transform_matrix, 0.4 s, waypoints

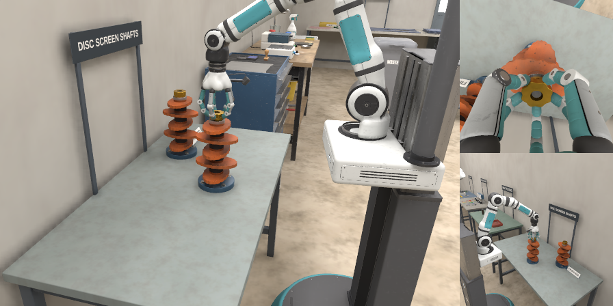R 539 -107 285, 0 0 -100, 74 68 0, 45, tips 0 -30 146, 29 -10 146, 18 25 146, -17 25 146, -29 -10 146. Base. Camera 332 1154 703, 11 -91 -41, -99 -13 2
matrix: -0.676 0.737 -0.002 0.539 0.737 0.676 -0.002 -0.107 0.000 -0.002 -1.000 0.285; gripper: 0.045; thumb: 0.000 -0.030 0.146; index: 0.029 -0.010 0.146; middle: 0.018 0.025 0.146; ring: -0.017 0.025 0.146; little: -0.029 -0.010 0.146
base: 0.000 0.000 0.000

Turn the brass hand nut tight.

matrix: 0.117 0.993 -0.002 0.539 0.993 -0.117 0.000 -0.107 0.000 -0.002 -1.000 0.287; gripper: 0.031; thumb: 0.000 -0.009 0.136; index: 0.002 0.000 0.131; middle: 0.001 0.001 0.130; ring: -0.001 0.001 0.130; little: 0.000 0.001 0.129
